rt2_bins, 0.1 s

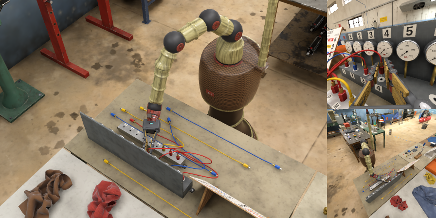R 792 59 117, 80 59 -11, 60 -80 -2, 17. Base. Camera 1509 977 1792, -44 -48 -76, -69 72 -6

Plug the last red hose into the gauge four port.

0 128 128 128 128 128 128 255 128 128 128
